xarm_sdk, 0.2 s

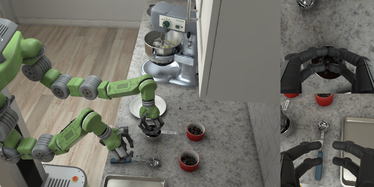R 620 -191 115, 57 8 -82, 14 -99 0, 19, tips 19 -18 131, 18 18 131, -18 18 131, -18 -18 131. L 697 -12 48, 11 -29 -95, -95 25 -19, 0, tips 18 6 132, 18 -6 133, -18 -11 131, -18 10 131. Camera 793 -962 1136, -11 74 -66, 99 12 -3
right.set_servo_cartesian([619.9, -191.1, 114.6, 179.8, -35.1, 8.3])
right.set_gripper_position(129)
right.move_thumb(18.8, -17.6, 131.1)
right.move_index(18.4, 17.6, 130.7)
right.move_middle(-18.4, 18.1, 130.6)
right.move_ring(-18.4, -17.9, 130.9)
left.set_servo_cartesian([696.6, -11.9, 48.2, -168.8, -14.2, -107.4])
left.set_gripper_position(0)
left.move_thumb(18.4, 6.3, 132.1)
left.move_index(18.4, -5.6, 132.5)
left.move_middle(-18.4, -10.7, 131.0)
left.move_ring(-18.4, 9.6, 131.3)

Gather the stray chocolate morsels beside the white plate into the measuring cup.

right.set_servo_cartesian([619.6, -190.1, 114.8, 179.8, -35.1, 8.3])
right.set_gripper_position(134)
right.move_thumb(18.8, -17.4, 131.2)
right.move_index(18.4, 17.4, 130.5)
right.move_middle(-18.4, 17.4, 130.8)
right.move_ring(-18.4, -17.8, 130.9)
left.set_servo_cartesian([696.3, -10.1, 48.3, -168.8, -14.2, -107.4])
left.set_gripper_position(2)
left.move_thumb(18.4, 3.4, 129.9)
left.move_index(18.4, 0.1, 129.4)
left.move_middle(-18.4, -6.9, 129.3)
left.move_ring(-18.4, 5.7, 129.5)
